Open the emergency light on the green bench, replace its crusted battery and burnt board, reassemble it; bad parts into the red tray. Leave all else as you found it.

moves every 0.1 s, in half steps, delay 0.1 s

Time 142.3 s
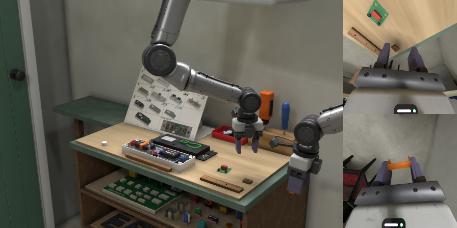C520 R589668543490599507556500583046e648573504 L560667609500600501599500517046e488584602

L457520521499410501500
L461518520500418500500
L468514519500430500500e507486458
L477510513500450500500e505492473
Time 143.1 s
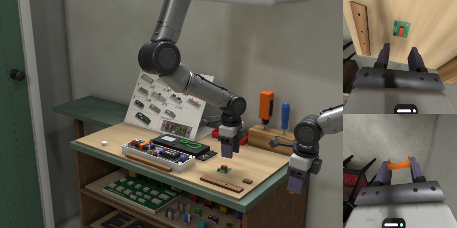C520 R589668543490599507556500583046e648573504 L549672614500600500553500585046e490579584

hold
hold
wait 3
L496504501500500500479
L491512505
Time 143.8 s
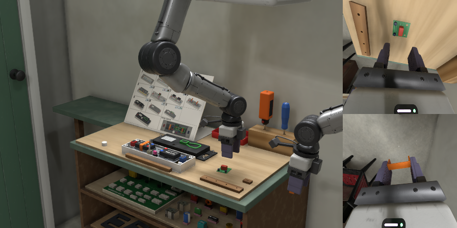C520 R589668543490599507556500583046e648573504 L549672614500600500554500584046e490579584

L484522509500498500500
L480530511
L480534511499496499500
L486536508
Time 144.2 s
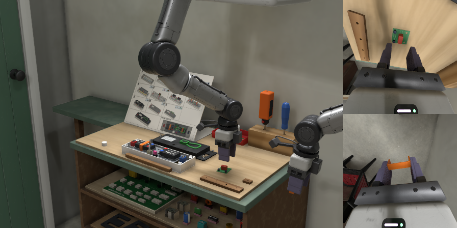C520 R589668543490599507556500583046e648573504 L546678616500600500553500585033e489580586

L491534505
L499532501
L500524500
L500516500
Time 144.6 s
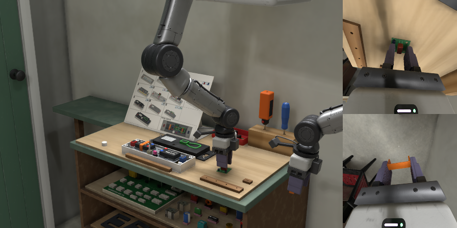C520 R589668543490599507556500583046e648573504 L544685617500600499552500585025e492582589

L500508500
hold
hold
L499500499501500501475
hold
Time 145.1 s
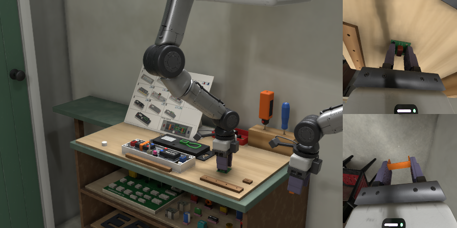C520 R589668543490599507556500583046e648573504 L544686617500600500552500585025e493583590

L500500500500500500500
hold
hold
hold
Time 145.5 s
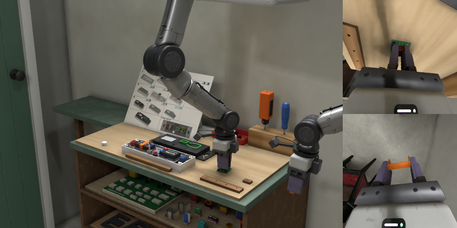C520 R589668543490599507556500583046e648573504 L544686617500600500552500585011e493583589

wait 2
L500494500
L500486500
L499468499e479490495
L497452500500504500500
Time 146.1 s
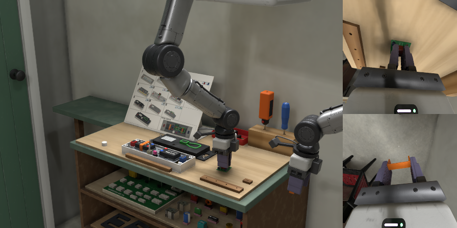C520 R589668543490599507556500583046e648573504 L544683617500600500552500586011e491582588

L489444505500518500500
L476448512500538500500
L460462521500566500500
L447478528500588500500e416482598
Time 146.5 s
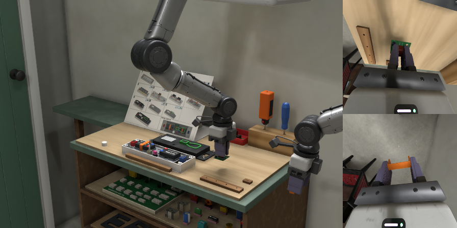C520 R589668543490599507556500583046e648573504 L541673619500600500567500574011e483579589

L437488532500600500500e418476620
L435490533500604500500e427470626
L435490533500604500500e441466627
L437490532499606499500
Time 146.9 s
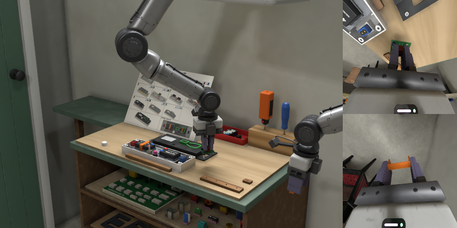C520 R589668543490599507556500583046e648573504 L528670625500600501599500511011e467574611

L434492532499606501500
L434492532499604501500
L437490532500604500500
L437490532500606500500
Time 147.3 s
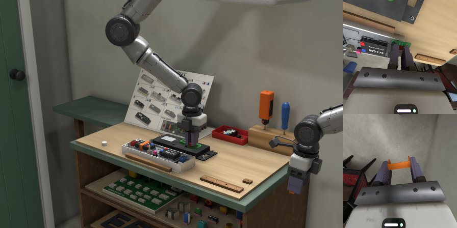C520 R589668543490599507556500583046e648573504 L512668632500600500573500431011e457562642

L437492532500606500500
L437492532499604501500
L434490532499604501500
L435490533500604500500
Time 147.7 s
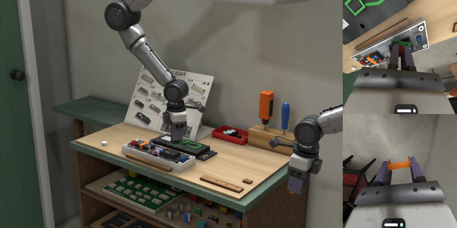C520 R589668543490599507556500583046e648573504 L501666638500600500514500401011e456555655

L438494531500600500500
L445500527500590500500
L460512519500568500500
L476524512500542500500
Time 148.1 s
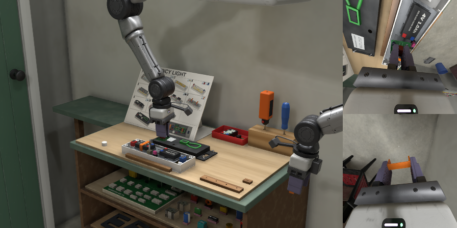C520 R589668543490599507556500583046e648573504 L487666644500600500444500417011e458547668

L489528505500520500500
L497522503
L500512500
hold
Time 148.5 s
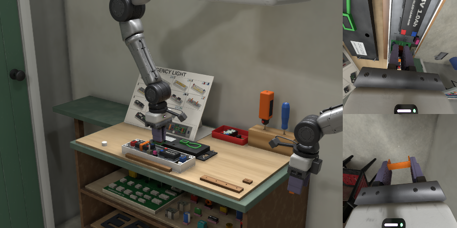C520 R589668543490599507556500583046e648573504 L486671645500600500437500422011e460550667

hold
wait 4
L500508500
L500516500
L500524500
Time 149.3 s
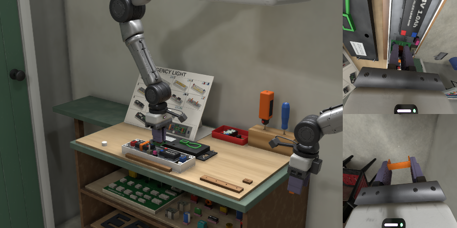C520 R589668543490599507556500583046e648573504 L486671645500600500437500422011e460551666

L500528500
L501526499
L501518501
L500512500
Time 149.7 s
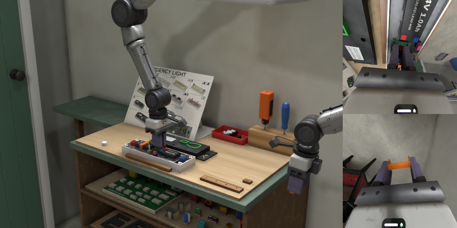C520 R589668543490599507556500583046e648573504 L486677645500600500437500422011e462555664

L499510501
L500506500
hold
hold
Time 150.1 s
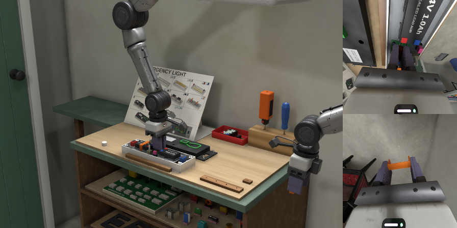C520 R589668543490599507556500583046e648573504 L486679645500600500437500422011e463556663

hold
L500500500500502500511
hold
L500500500500500500500
hold
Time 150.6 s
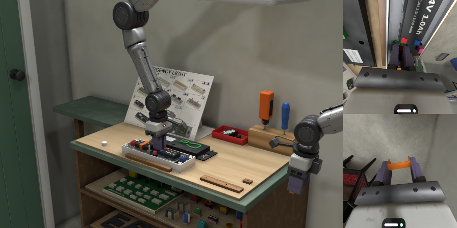C520 R589668543490599507556500583046e648573504 L486679645500600500437500422019e463556663

hold
hold
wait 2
L500488500e500492511
L500476500
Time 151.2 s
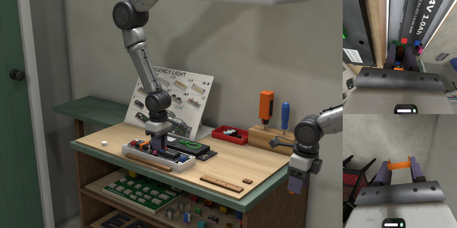C520 R589668543490599507556500583046e648573504 L486679645500600500437500422022e463556663

L500458503
L500448500
L499454499
L499468499
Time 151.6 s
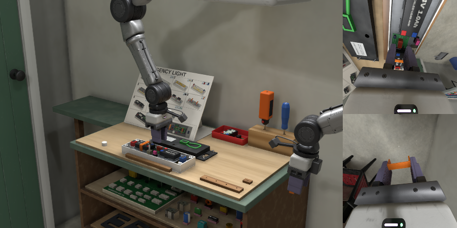C520 R589668543490599507556500583046e648573504 L486670645500600500437500422022e460550667

L500484500
hold
hold
hold
B499502501
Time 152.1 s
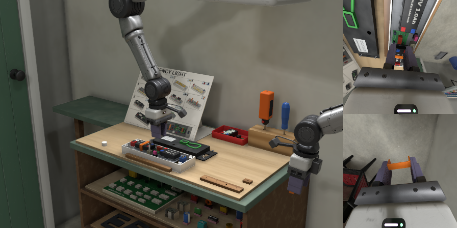C520 R589668543490599507556500583046e648573504 L486667645500600500437500422022e459547669

B498509503
B497519507
B495529511
B494539515
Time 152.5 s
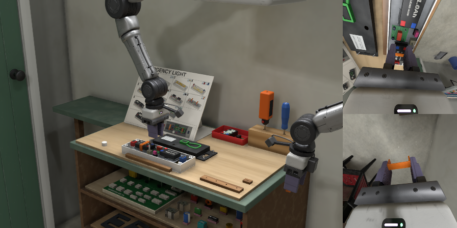C520 R586668546490599507555500584046e646573507 L481667647500600500438500421022e455547670

L497500500 B493547518
B492554521
B492561523
B493565524
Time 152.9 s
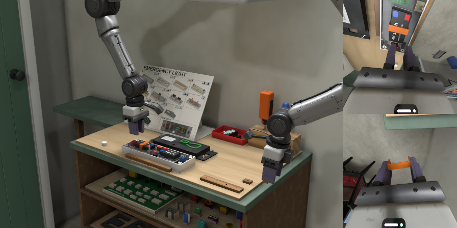C520 R571668561490599506550500586046e634573524 L461667656500600500442500418022e436547677

B493569526
B494571527
B496571527
B498569526
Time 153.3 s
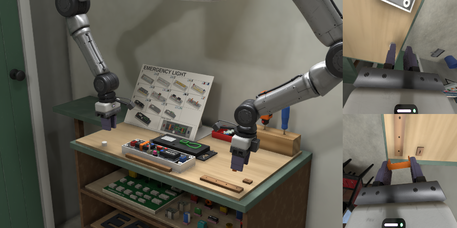C520 R549668583489599505544500590046e616573549 L433667669500600500449500414022e406547688

B499566525
B500562523
B501556521
B502549519
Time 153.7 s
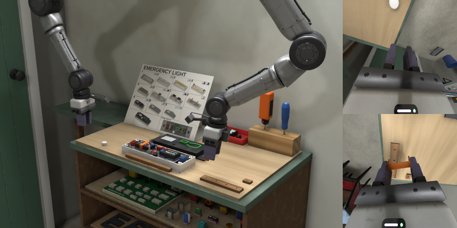C520 R527668605489599504536500593046e594573580 L404667682500600500456500410022e373547700

B502541516
B502532512
B502522508
B501512504
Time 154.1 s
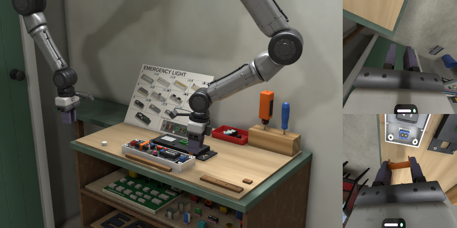C520 R517668615489599504533500594046e586573592 L392667688500600500459500409022e361547704

hold
hold
hold
hold
